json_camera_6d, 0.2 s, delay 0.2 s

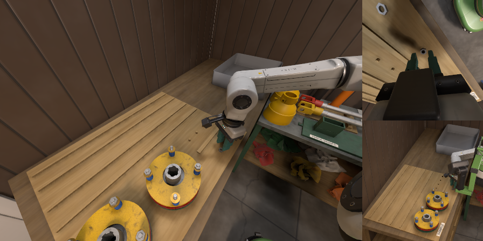R 165 90 524, 0 72 70, 36 65 -67, 28. Base. Camera 1307, 0 -72 -70
{"arm": {"position": [0.165, 0.090, 0.524], "rotation": [0.933, -0.252, 0.257, 0.360, 0.651, -0.669], "gripper": 0.028}, "base": [0.000, 0.000, 0.000]}

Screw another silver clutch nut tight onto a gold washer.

{"arm": {"position": [0.164, 0.114, 0.544], "rotation": [0.933, -0.252, 0.258, 0.360, 0.650, -0.669], "gripper": 0.028}, "base": [0.000, 0.000, 0.000]}
